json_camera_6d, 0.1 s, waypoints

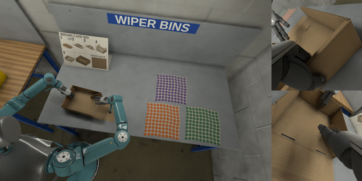R -250 123 1184, -9 51 86, -85 -49 20, 30, tips 55 104 75, 27 143 97, 5 154 101. L -552 49 1202, -7 44 90, -92 -37 10, 3, tips 17 -38 123, 19 -57 124, 4 -56 123. Base. Camera 1978, 5 -44 -90
{"right": {"position": [-0.250, 0.123, 1.184], "rotation": [-0.518, 0.711, -0.476, -0.850, -0.489, 0.196], "gripper": 0.030, "thumb": [0.055, 0.104, 0.075], "index": [0.027, 0.143, 0.097], "middle": [0.005, 0.154, 0.101]}, "left": {"position": [-0.552, 0.049, 1.202], "rotation": [-0.373, 0.822, -0.430, -0.925, -0.366, 0.102], "gripper": 0.003, "thumb": [0.017, -0.038, 0.123], "index": [0.019, -0.057, 0.124], "middle": [0.004, -0.056, 0.123]}, "base": [0.000, 0.000, 0.000]}

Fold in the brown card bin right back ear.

{"right": {"position": [-0.232, 0.135, 1.176], "rotation": [-0.518, 0.710, -0.476, -0.850, -0.489, 0.196], "gripper": 0.030, "thumb": [0.055, 0.104, 0.075], "index": [0.028, 0.144, 0.097], "middle": [0.005, 0.154, 0.100]}, "left": {"position": [-0.553, 0.051, 1.210], "rotation": [-0.367, 0.821, -0.438, -0.927, -0.364, 0.093], "gripper": 0.000, "thumb": [0.018, -0.058, 0.115], "index": [0.020, -0.043, 0.118], "middle": [0.005, -0.053, 0.122]}, "base": [0.000, 0.000, 0.000]}
